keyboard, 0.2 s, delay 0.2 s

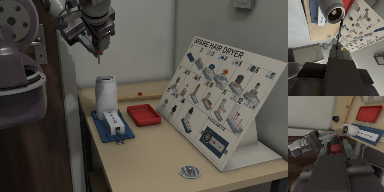R -129 135 806, -12 61 78, 57 69 -45, 48. L -142 187 878, 67 66 -35, 73 -48 49, 5. Base. Camera 429, 0 35 94, 100 0 0

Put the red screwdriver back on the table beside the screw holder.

R> d10 r9 s37 k1 q1 l2 L> a4 f4 w8 i10 e10 x5
